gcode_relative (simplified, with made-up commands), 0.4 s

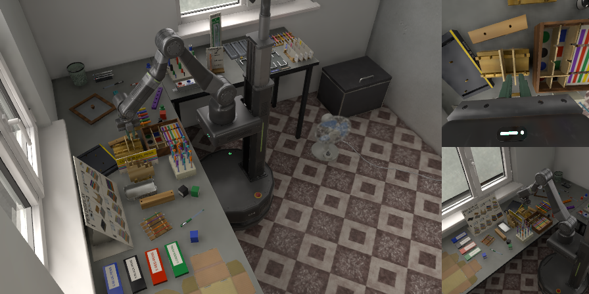R 559 -27 115, 0 0 -100, -100 4 0, 14. Base. Camera 735 1463 1514, -28 -63 -72, -90 43 -2

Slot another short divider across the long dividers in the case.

G91 G1 X0.7 Y-0.6 Z-8.0 A-0.1 B-0.2 C-1.0 S13.9
